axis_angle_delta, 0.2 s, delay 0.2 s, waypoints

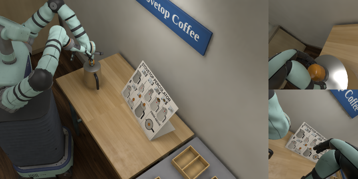R 404 -13 437, 0 0 -100, 100 0 0, 81, tips 13 -10 103, 18 89 104, 3 90 105. L 452 196 208, 3 -14 -99, 7 -99 14, 42, tips 13 -12 104, 20 -66 105, 5 -67 105. Base. Camera 491 -1012 1390, 14 62 -77, 99 -13 7

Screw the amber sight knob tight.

right position: 0.1 0.2 0.0; rotation: -0.70 -0.70 0.15 0.2
left position: 0.1 0.2 0.0; rotation: 0.13 0.10 0.99 1.7; gripper: 4.2; thumb: 0.0 0.0 0.0; index: 0.0 0.0 0.0; middle: 0.0 0.0 0.0
base: 0.0 0.1 0.0
